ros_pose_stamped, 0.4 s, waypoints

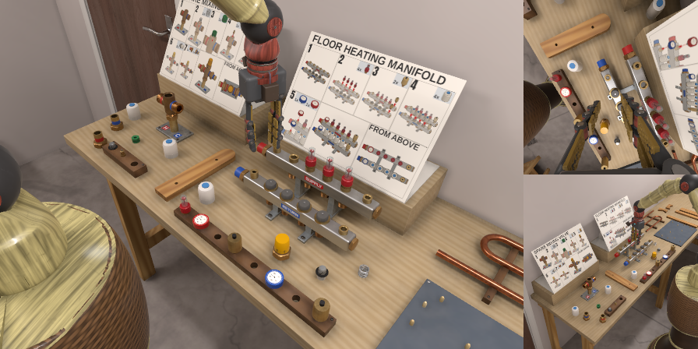R 503 -270 219, 1 -1 -100, 74 -68 1, 42. Base. Camera -201 -558 760, 70 29 -65, 38 -92 0
pose: {position: {x: 0.5034, y: -0.2701, z: 0.2185}, orientation: {x: 0.915, y: 0.402, z: 0.001, w: 0.007}}
gripper: {position: 0.0421}
base: {forward: 0.0000, left: 0.0000, turn_left: 0.000}

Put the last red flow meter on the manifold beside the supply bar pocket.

pose: {position: {x: 0.4466, y: -0.1871, z: 0.2074}, orientation: {x: 0.644, y: 0.765, z: 0.002, w: 0.002}}
